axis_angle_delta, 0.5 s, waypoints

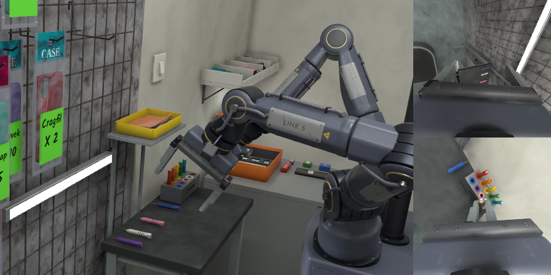R 555 -162 151, 70 5 -71, 67 -37 64, 14. L 373 432 290, 50 -2 -87, 86 7 50, 110. Base. Camera -66 1416 713, 36 -89 -28, -91 -40 10

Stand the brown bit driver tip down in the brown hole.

right position: 2.7 -4.0 0.4; rotation: 0.71 0.05 -0.70 32.0; gripper: 1.3
left position: 0.0 0.0 0.0; rotation: 0.78 -0.52 0.36 0.1
base: 0.0 0.0 0.0
